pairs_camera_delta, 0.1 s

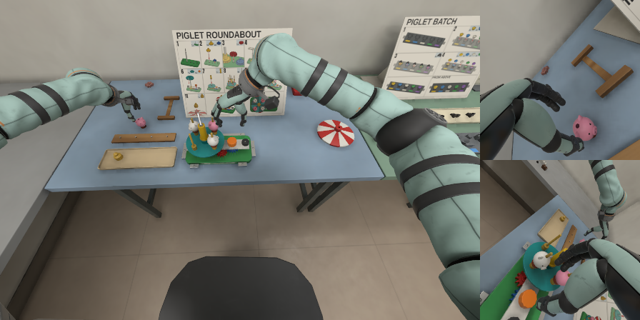R -26 -107 491, 1 54 84, -100 -5 4, 50, tips 12 8 104, 20 70 105, 5 71 105. L -396 -178 644, -2 53 85, 12 84 -52, 51, tips 12 -7 105, 20 -71 105, 6 -71 106. Base. Head 1 46. Camera 517, 0 -54 -84

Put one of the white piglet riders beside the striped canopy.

R: position x=-43 y=+13 z=-1 rotation rx=-0.1 ry=-4.0 rz=-5.6 grip=+1 thumb thumb_x=+0 thumb_y=+0 thumb_z=+0 index index_x=+0 index_y=+0 index_z=+0 middle middle_x=+0 middle_y=+0 middle_z=+0 | L: grip=-1 thumb thumb_x=+0 thumb_y=+0 thumb_z=+0 index index_x=+0 index_y=+0 index_z=+0 middle middle_x=+0 middle_y=+0 middle_z=+0 | base forward=+0 left=+0 turn_left=+0.0
